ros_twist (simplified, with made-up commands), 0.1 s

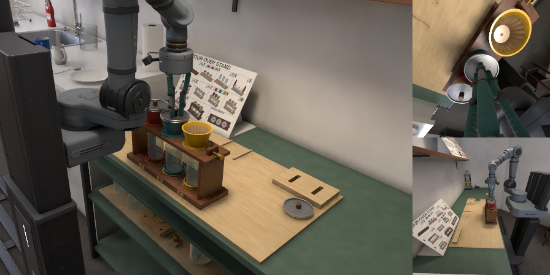R 318 -98 1035, 0 1 -100, -17 -99 -1, 22. Base. Camera -359 -934 1500, 62 63 -46, 73 -68 5

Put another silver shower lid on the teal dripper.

twist: {linear: {x: 0.000, y: 0.000, z: 0.000}, angular: {x: 0.00, y: 0.00, z: 0.00}}
gripper: {position: 0.029}
cmd_vel: {linear: {x: 0.000, y: 0.000}, angular: {z: 0.00}}
